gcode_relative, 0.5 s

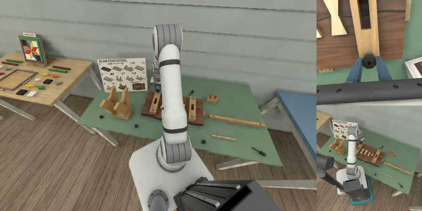R 568 -179 107, 1 0 -100, 64 77 0, 29. Base. Camera -11 117 777, 52 -27 -81, -46 -89 0

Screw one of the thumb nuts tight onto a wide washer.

G91 G1 X0.3 Y-0.5 Z-12.1 A0.1 B0.2 C0.5 S0.5
